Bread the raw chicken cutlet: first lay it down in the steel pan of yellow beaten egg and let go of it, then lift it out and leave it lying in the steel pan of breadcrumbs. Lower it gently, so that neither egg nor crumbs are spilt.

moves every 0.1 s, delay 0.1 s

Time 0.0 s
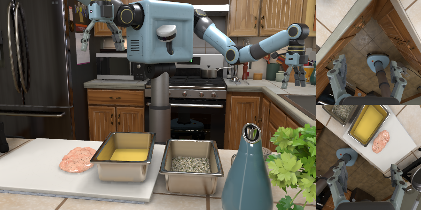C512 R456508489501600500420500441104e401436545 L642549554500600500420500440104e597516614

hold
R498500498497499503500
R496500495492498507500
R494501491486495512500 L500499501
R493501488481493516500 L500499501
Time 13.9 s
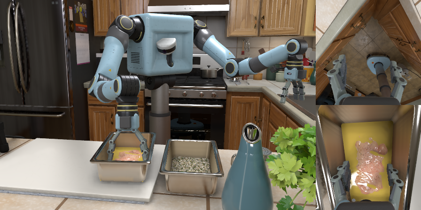C512 R477590458502598479400503505090e443547542 L642564554500600500420500440104e598532614

hold
R500500501500500500490
R500500501500500500490
R500500501500500500490
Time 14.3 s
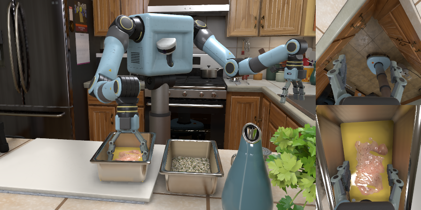C512 R478590459502598479400503505088e443547542 L642564554500600500420500440104e598532614

R500500500500500500490
R500500500500500500490
R500500500500500500490
R499501500500500500490
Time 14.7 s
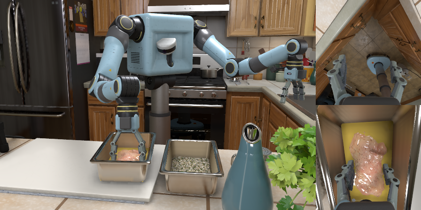C512 R478590459502598479400503505071e443547542 L642564554500600500420500440104e598532614

R499501500500500500490
R499502501500500500490
R499502501500500500490
R499502501500500501490
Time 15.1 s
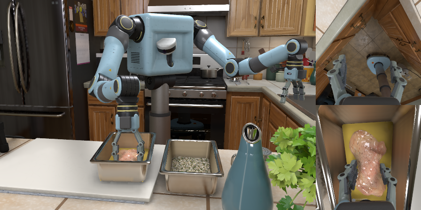C512 R478590459502598479400504505056e443547542 L642564554500600500420500440104e598532614

R499502500500500501490
R499502500500500501490
R498502500501500501490
hold
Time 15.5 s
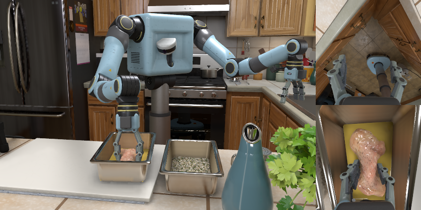C512 R478590459502598478400503505043e443547542 L642564554500600500420500440104e598532614

hold
hold
R499500501
R499496501
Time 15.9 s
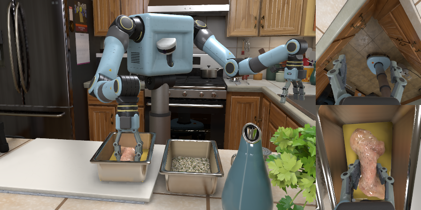C512 R478590458502598479400503506041e443547542 L642564554500600500420500440104e597532614

R499491500500500500508
R499484500
R500478500
R500469500
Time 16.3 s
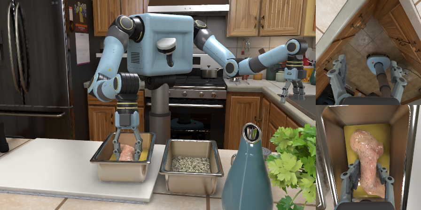C512 R477586459502598479400503506042e442545541 L642564554500600500420500440104e598532614

R500459500
R501450499
R504447499499500500500
R513451498498500499500
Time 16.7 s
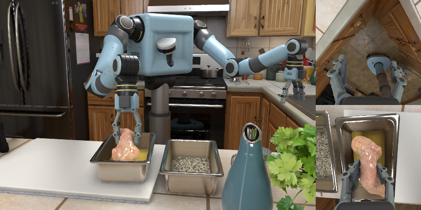C512 R478569458502598479400503505042e442540536 L642564554500600500420500440104e598532614

R527460495498501498500
R540473492498502498500
R548486491498503499500
R551495491497503500500
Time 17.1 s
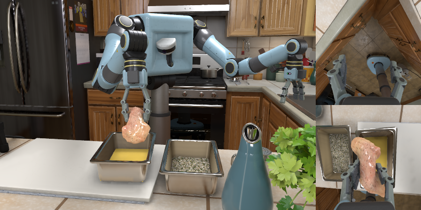C512 R490555456504597476400506507042e458536532 L642564554500600500420500440104e597532614

R552498491
R552501491498502500500
R551505491498502499500
R544511492497502499500
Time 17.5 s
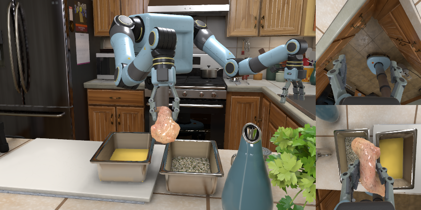C512 R511555452503597474401506511042e478531531 L642564554500600500420500440104e597532614

R534516494
R523517496
R514514497
R507509499499500499500
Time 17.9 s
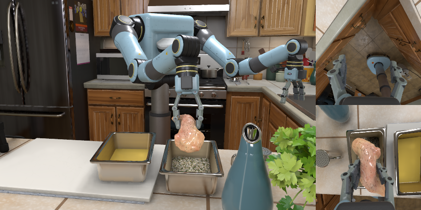C512 R524561449503596473401506512042e486528532 L642564554500600500420500440104e597532614

R502504500
R500500501
hold
hold
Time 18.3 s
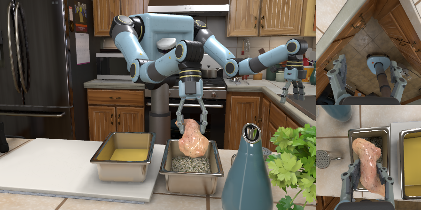C512 R525563449504596472401507512042e486529533 L642564554500600500420500440104e598532614

R499510501500501500500
R499522501500502500500
R499531501500502500500
R500531501
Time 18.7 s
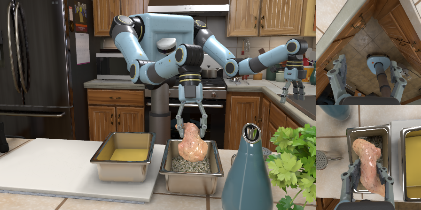C512 R525569449503596472401507514042e486531534 L642564554500600500420500440104e598532614

R500527501500501500500
R500521501
R500516501
R500515502
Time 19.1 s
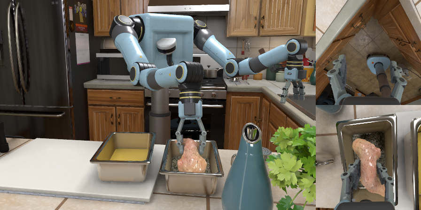C512 R525580449502596472401507515042e486533535 L642564554500600500420500440104e598532614

R500514501
R500514501
R500514501
R500515501
